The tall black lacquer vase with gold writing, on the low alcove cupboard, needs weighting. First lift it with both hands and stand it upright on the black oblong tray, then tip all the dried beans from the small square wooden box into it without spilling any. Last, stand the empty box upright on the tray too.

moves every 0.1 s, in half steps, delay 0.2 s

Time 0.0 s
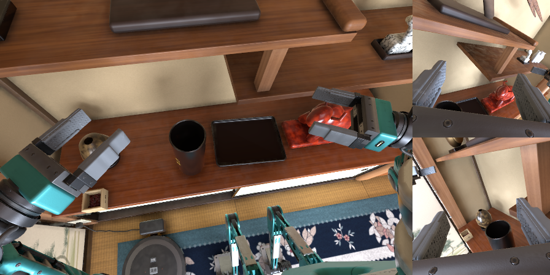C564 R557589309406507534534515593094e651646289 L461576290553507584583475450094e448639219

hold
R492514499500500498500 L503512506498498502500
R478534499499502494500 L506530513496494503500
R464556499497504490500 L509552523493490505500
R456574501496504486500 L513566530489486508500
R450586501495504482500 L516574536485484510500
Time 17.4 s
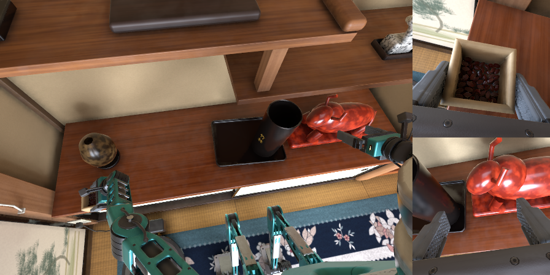C564 R628656332486568572598500520094e698610253 L389723287432571481472499596086e458638250

L558432520
L578444523500500500500
L588452523500506500500
L592458523500510500500e485466496
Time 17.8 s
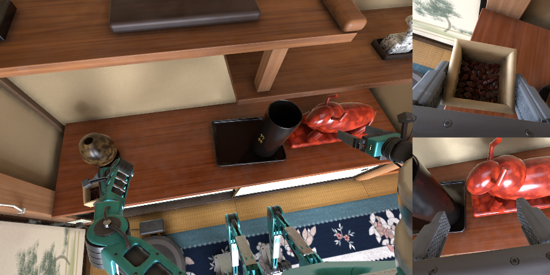C564 R628656332486568572598500520094e698610253 L403709292433571479469500595086e450626247

L596462522500514500500
L596462520500516500500
L594462518498520500500
L596464520498524500500
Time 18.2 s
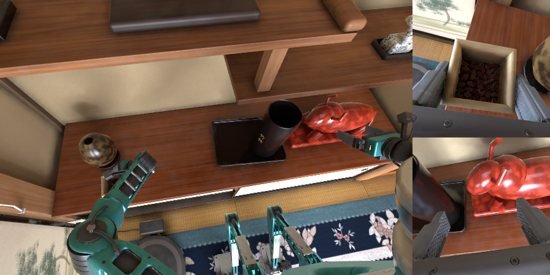C564 R628656332486568572598500520094e698611253 L423700297431571486480499598086e447620245

L598464520500526500500
L598466520500528500500
L600466519500532500500e509488521
L600466517500534500500e512486525
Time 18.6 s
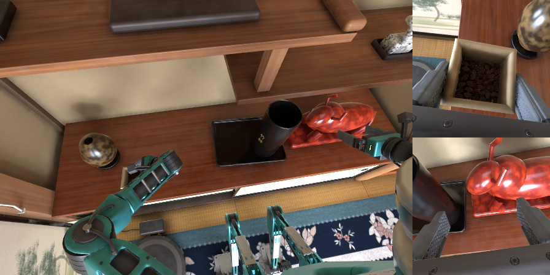C564 R628656332486568572598500520094e698611253 L445692301429570501501500600086e448618247

L597468514500534500500
L597470512500534500500
L597470514500536500500
L595470512498536500500
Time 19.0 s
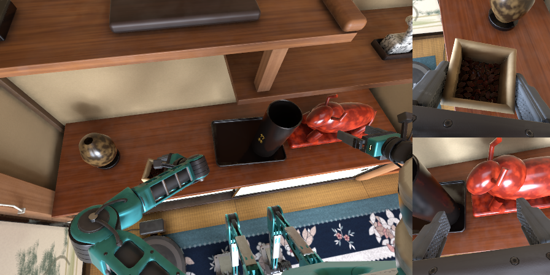C564 R628656332486568572598500520094e698610253 L464686304431570518525499597086e450616252

L593470510498536500500e523492535
L594472508500536500500e528490538
L595470510500536500500e531480542
L593470514500536498500e539470547
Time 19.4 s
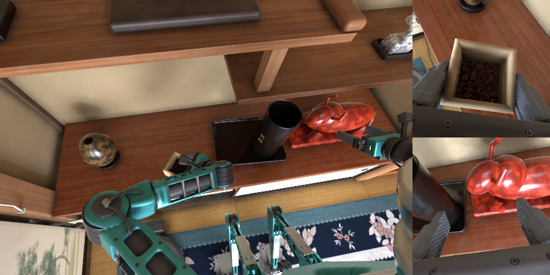C564 R628656332486568572598500520094e698611253 L488678307440570538553500585086e456614260

L592468523500534500500e541474546
L593464527500536500500e545480542
L595462528500536500500e542478538
L597460528500534500500
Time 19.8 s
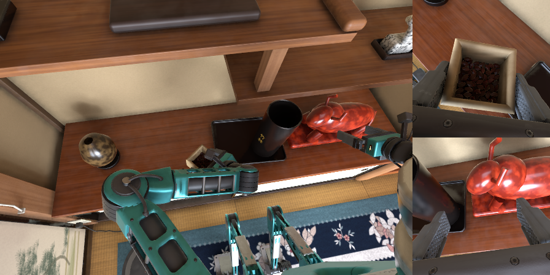C564 R628656332486568572598500520094e698611253 L506672312451570551572500569086e465609270

L599462528500534500500
L599462528500534498500
L597462526503530491500e540480524
L595466524504526485500e533480519
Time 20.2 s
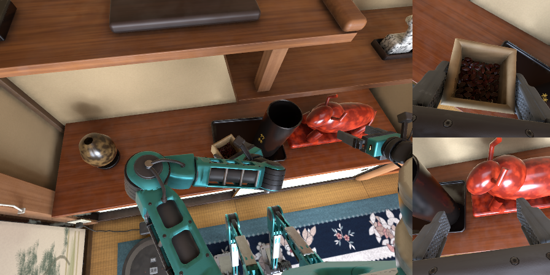C564 R628656332486568572598500520094e698610253 L528663318466571562588500548086e476605278

L588468523505524477500
L580472520506520471500
L576474519507518469500
L572476520507516469500
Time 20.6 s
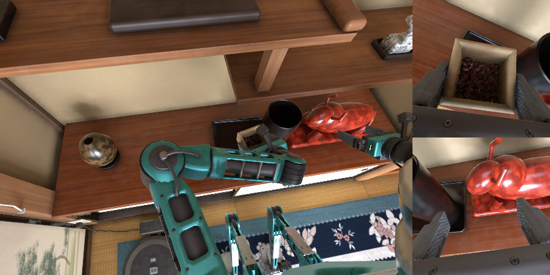C564 R628656332486568572598500520094e698610253 L547656324489572569594484532086e481603281

L568478520509514468500
L566478522509514468500e504512501
L566478522509512468500e509514503
L564478525511512466500e508526501
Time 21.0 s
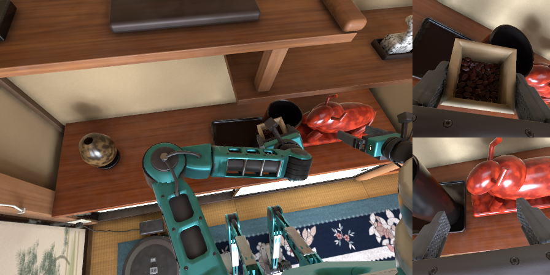C564 R628656332486568572598500520094e698610253 L563651329514567573590460519086e482606282

L561484527511512466500e506532499
L557486532511510466500e508536499
L558492538509510466500e514540500
L555498544507508467500e522542501
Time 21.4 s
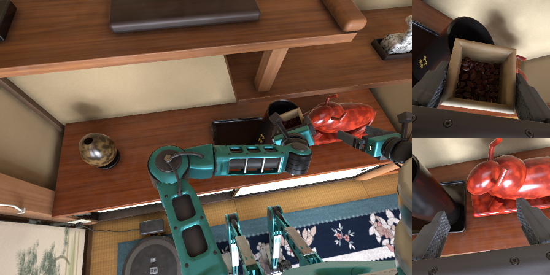C564 R628656332486568572598500520094e698610253 L576647335536554576578438508086e484612282

L548502548505506469500
L539502547504506473500
L531502544503508477500
L522500539502508484500e516528498
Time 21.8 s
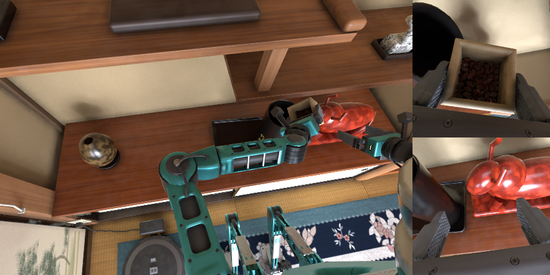C564 R628656332486568572598500520094e698610253 L587647346551540576562421500086e489621282

L515500534500506488500
L510500529501506492500
L504500516
hold
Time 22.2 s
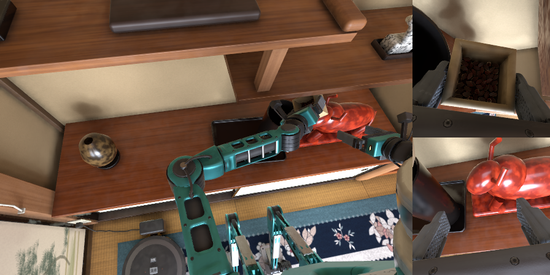C564 R628656332486568572598500520094e698611253 L591647353559534573553416497086e492625282

L500500500
hold
hold
L500502498492502489500
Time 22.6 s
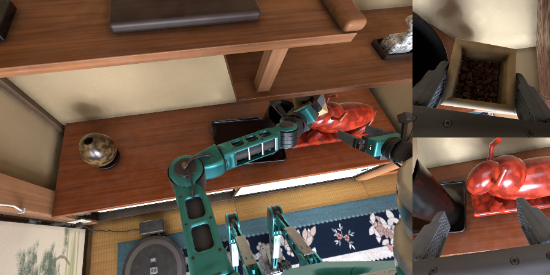C564 R628656332486568572598500520094e698611253 L591647354559534573553415496086e492625282

L498504498485504480500
L496504499482504476500
L495502497482504474500e488520488
L493502497480504475500
